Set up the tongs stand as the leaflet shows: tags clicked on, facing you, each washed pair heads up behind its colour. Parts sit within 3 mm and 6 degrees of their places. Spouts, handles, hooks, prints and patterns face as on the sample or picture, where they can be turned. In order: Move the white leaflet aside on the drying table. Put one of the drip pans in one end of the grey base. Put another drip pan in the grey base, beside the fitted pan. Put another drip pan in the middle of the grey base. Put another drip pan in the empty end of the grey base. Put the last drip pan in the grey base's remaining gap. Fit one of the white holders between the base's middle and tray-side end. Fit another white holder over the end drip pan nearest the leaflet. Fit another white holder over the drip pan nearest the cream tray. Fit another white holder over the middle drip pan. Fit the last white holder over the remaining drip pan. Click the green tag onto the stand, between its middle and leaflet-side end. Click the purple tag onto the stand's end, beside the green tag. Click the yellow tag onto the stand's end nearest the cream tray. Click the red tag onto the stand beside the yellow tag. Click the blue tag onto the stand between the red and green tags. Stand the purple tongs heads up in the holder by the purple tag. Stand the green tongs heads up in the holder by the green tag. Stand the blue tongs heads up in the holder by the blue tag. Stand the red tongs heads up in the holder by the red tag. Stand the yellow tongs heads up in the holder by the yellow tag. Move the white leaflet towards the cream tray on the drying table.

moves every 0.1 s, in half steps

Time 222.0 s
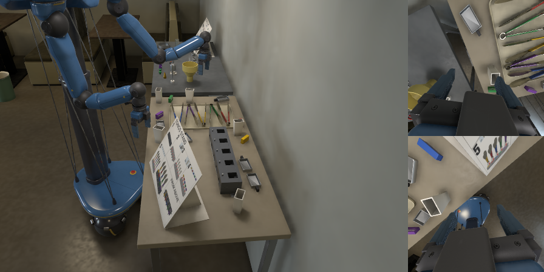C536 R429715549500600500459500409094e356681568 L508700711500600500459500409094e436666686

R500500500500500500460
R506496495498502500460
R513488489496504498460
R530478475492508495460
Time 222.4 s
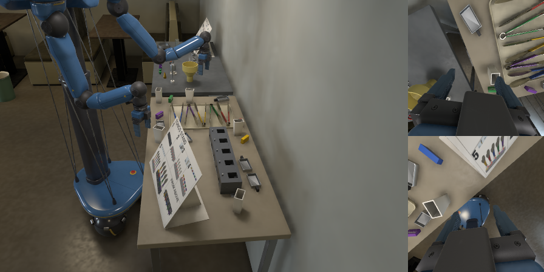C536 R431713547501600498457498410070e357681567 L508700711500600500459500409094e436666686

R546466458485512493463
R560454447479516494500
R567448440475520494500
R569444436473520494500
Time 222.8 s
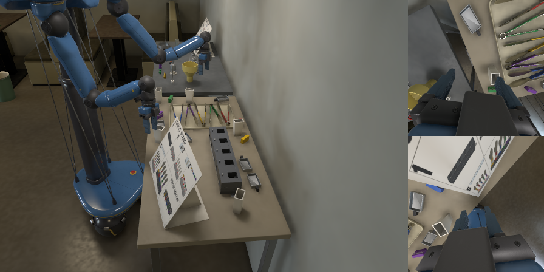C536 R445703535504598481445486418040e369678564 L508700710500600500459500409094e436666686

R567440436473520494500
R565438438471520494500
R563438438472520496500
R563438438472520498500
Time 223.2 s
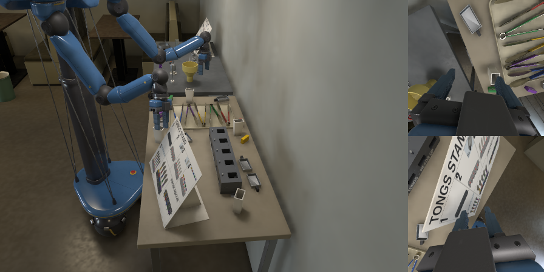C536 R459689521502592460432472432040e386670561 L508700711500600500459500409094e436666686

R563436438472520498500
R561434438472520498500
R561434440472520500500
R561436440474518502500
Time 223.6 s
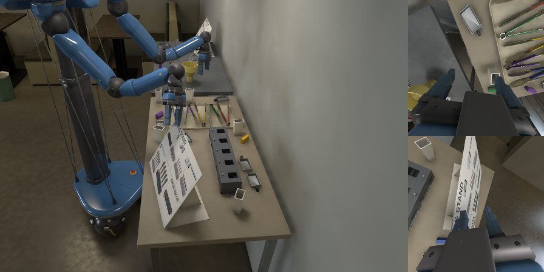C536 R473675507494581442423459451040e402658558 L508700710500600500459500409094e436666686

R561436442476518500500
R561436442478518500500
R559440445480516502500
R554448451482512502500
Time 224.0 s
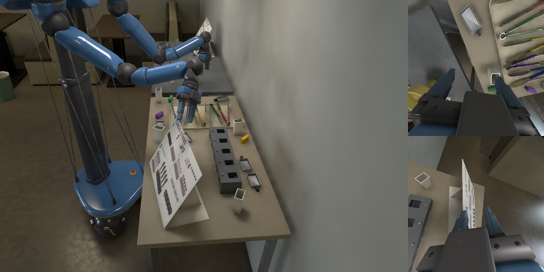C536 R487661495484571431419451469040e418638554 L508700710500600500459500409094e436666686

R545458460486510499500
R532470473492506499500
R519482484496502498500 L498498500
R509490491498502498500
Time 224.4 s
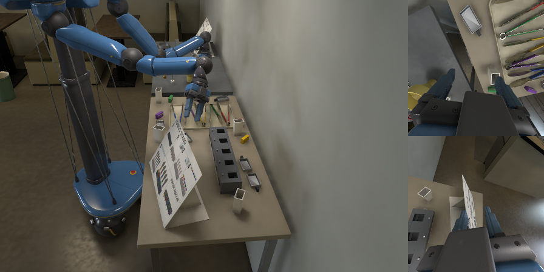C536 R493655489481566427417450475040e426620551 L508700710500600500459500409094e436666686

hold
hold
hold
R500506500 L500504500
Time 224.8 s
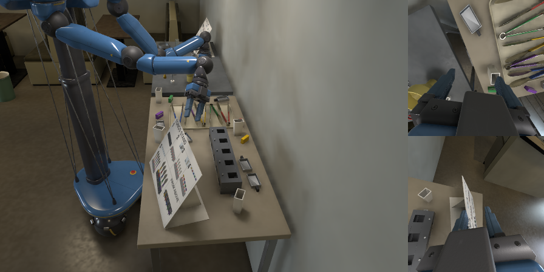C536 R493655489481566427417450476040e427618551 L508700710500600500459500409094e436666686

R500516500e500518500 L500516500e500516500
R500530500e500534500 L500532500e500534500
R500544502e500542500 L500544500e500544500
R502552500e500542500 L500550500e498544500
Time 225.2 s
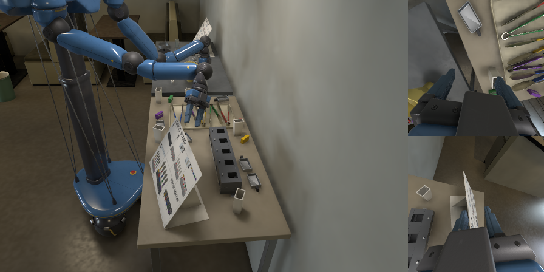C536 R493663489481566427417450476040e427624551 L508708710500600500459500409094e436672686

R500550500e500544500 L500548500e498544500
R498542500e500542500 L500542500e500542500
R498538500e500540500 L498538500e500540500
R498538500e500540500 L498540500e498540500
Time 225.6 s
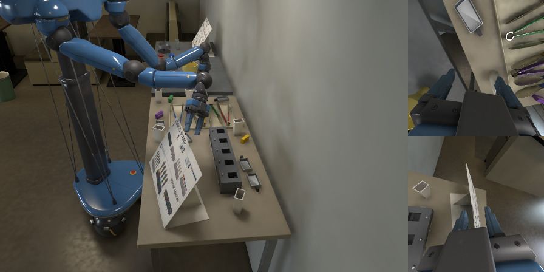C536 R493673489481566427417450476040e427633551 L508718710500600500459500409094e436681686

R500538500e500540500 L498540500e500540500
R500534500e500540500 L500534500e502540500
R500522500e500536500 L500522500e504534502
hold
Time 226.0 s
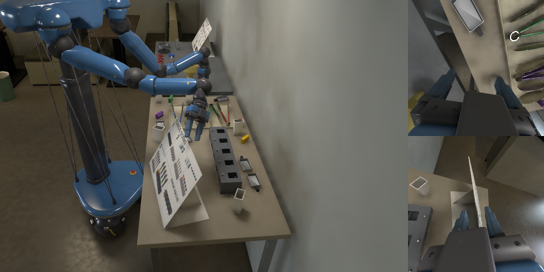C536 R493680489481566428417450476040e426642551 L508724710500600500459500409094e436690686

hold
hold
hold
L500500500
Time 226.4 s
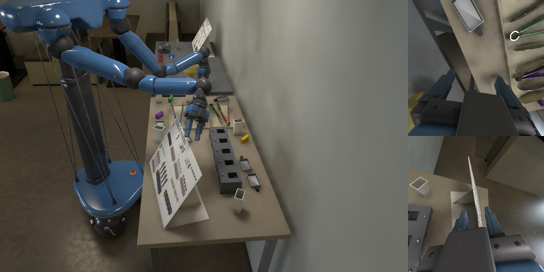C536 R493679489481566427417450476040e427642551 L508724711500600500459500409094e436690686

R502498502
R504490504498498498500
R504486504
R500498500500500500500
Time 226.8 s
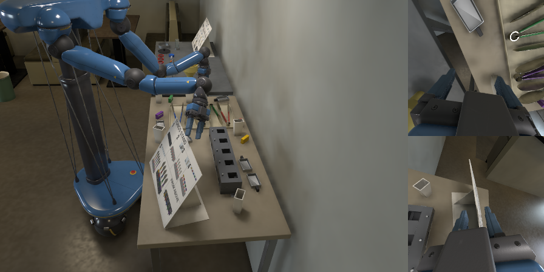C536 R494678490483566427417451475040e426643551 L508724710500600500459500409094e436690686

R496508496502500502500
R494512497
R496508498500500502500
hold
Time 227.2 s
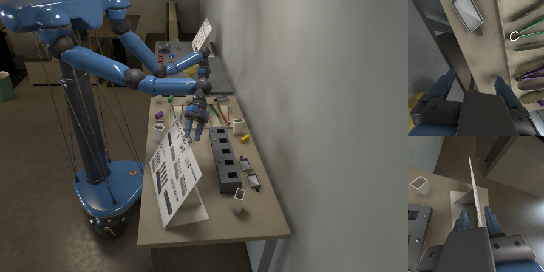C536 R493680489481566427417449475040e426643551 L508724710500600500459500409094e436690686

hold
hold
hold
R496504498
R492510497500502498500
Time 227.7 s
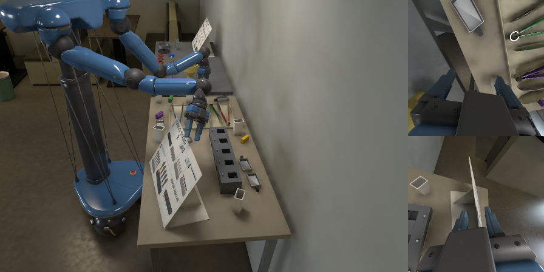C536 R493680489482566427417450475040e426643551 L508724711500600500459500409094e436690686

R488520495
R484526495
R480532496
R481530494
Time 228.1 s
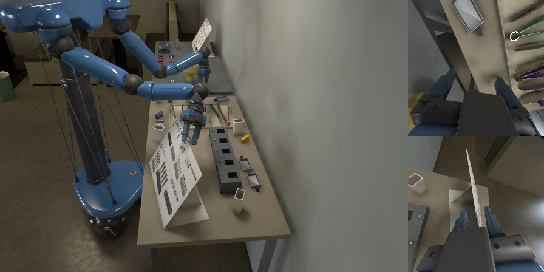C536 R490686488482566427417450476040e423651550 L508724710500600500459500409094e436690686

R486526495
R488520497
R492514499
R494506499
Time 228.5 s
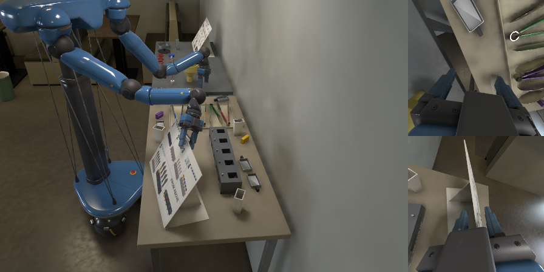C536 R487690487481566427417450476040e421656550 L508724710500600500459500409094e436690686

hold
hold
R500500500
hold
R500500500500500500460
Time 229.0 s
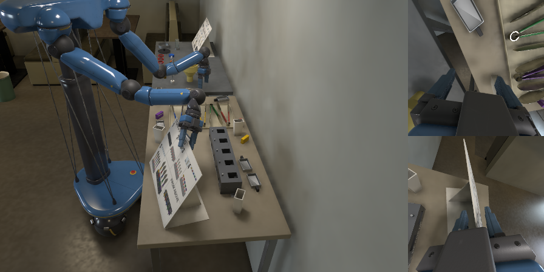C536 R487691487481566427417450476040e421656550 L508724710500600500459500409094e436690686

hold
hold
hold
hold
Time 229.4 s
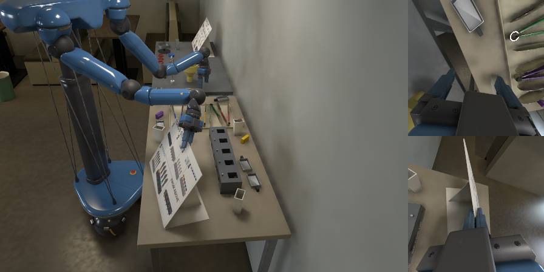C536 R487691487481566427417450476007e421656550 L508724710500600500459500409094e436690686

hold
R498498500
R498490500
R500478500
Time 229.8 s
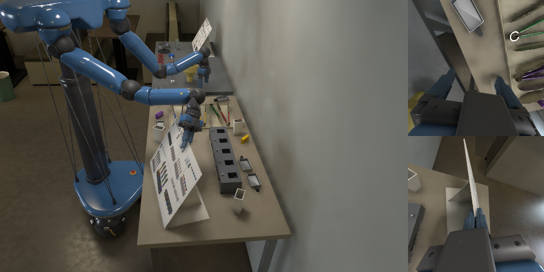C536 R487690487482566428417450476007e420657550 L508724710500600500459500409094e436690686

R500458500
R500446496500498500500
R506452477500486500500
R512466457502474500500
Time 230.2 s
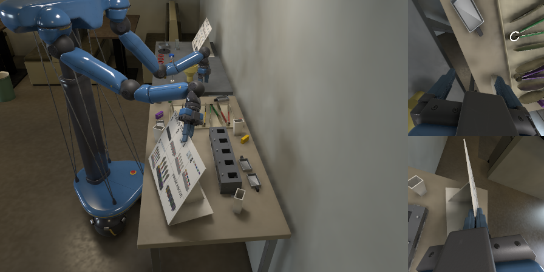C536 R488680484487567427419451469007e421656549 L508724711500600500459500409094e436690686

R513482445502468500500
R513490441502468500500
R515496442500468500500
R515498444498468500500
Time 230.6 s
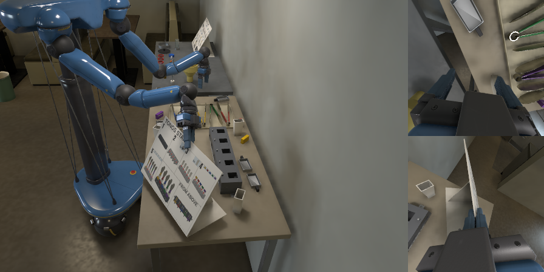C536 R492679470507568427429452448007e417659543 L508724710500600500459500409094e436690686

R512504453496470500500
R509506463496476500500
R506512477496484500500
R503518488498490502500
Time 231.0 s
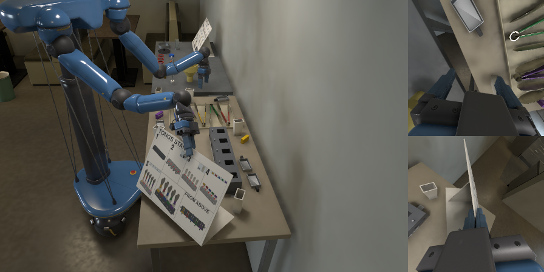C536 R494682463519566428438451439007e413663538 L508724710500600500459500409094e436690686

R502516496
R500508500
R498502502498500500500
hold
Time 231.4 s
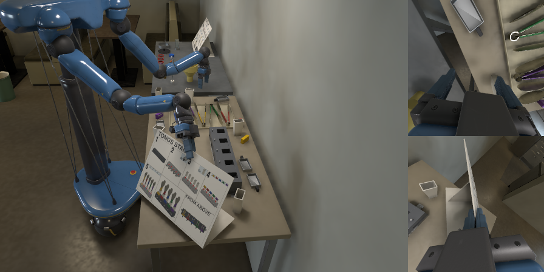C536 R494684463520566428439450438007e412663538 L508724710500600500459500409094e436690686

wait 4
R498496500
hold
R498496502
R498496502
hold
hold
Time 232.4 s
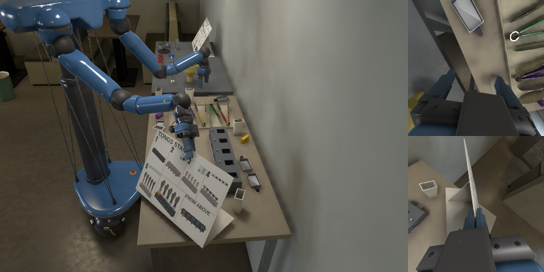C536 R494684463520566428439450438007e412664538 L508724710500600500459500409094e436690686

R498504500498500502500
R498510500496500504500
R498514500
R498514502
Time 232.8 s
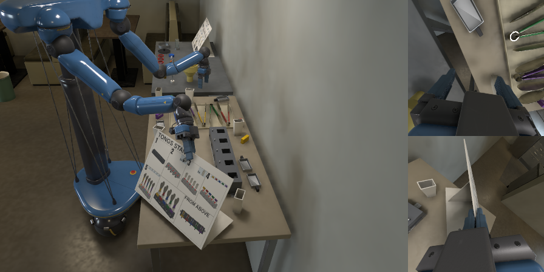C536 R494686463519566427440449438007e412664539 L508724710500600500459500409094e436690686

R498512502
R500510500
R500508500
R498506500
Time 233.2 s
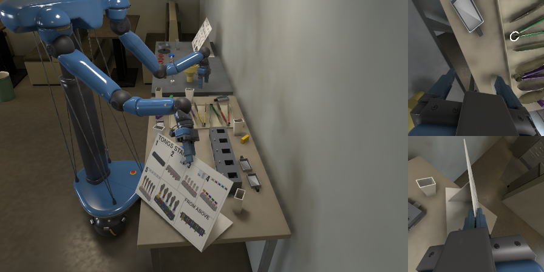C536 R494689463519566427440449438007e411665539 L508724710500600500459500409094e436690686

R498506502
R498506502
hold
hold
